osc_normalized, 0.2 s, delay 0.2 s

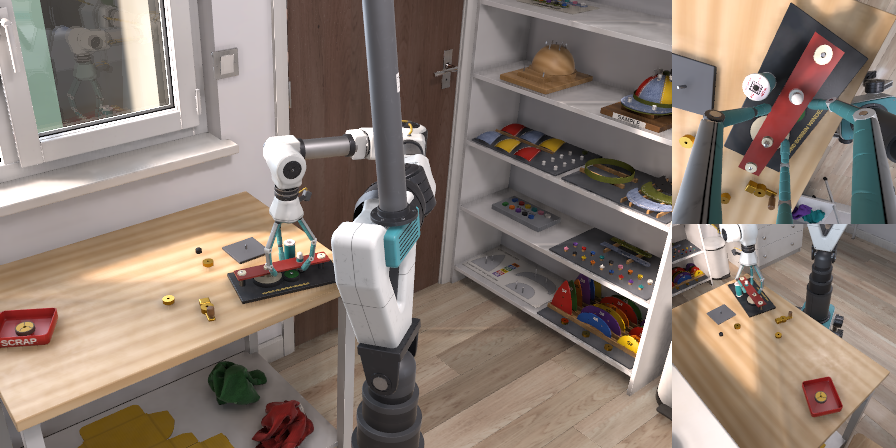R 399 -285 829, 4 -2 -100, -74 67 -5, 68, tips 0 -29 201, 39 25 200, -39 25 200. Base. Camera -378 1152 1854, 35 -80 -49, -91 -41 1

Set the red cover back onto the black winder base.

[0.003, -0.001, -0.036, -0.005, -0.002, 0.000, 0.39, 0.000, 0.000, 0.000, 0.000, 0.000, 0.000, 0.000, 0.000, 0.000, 0.000, 0.000, 0.000]
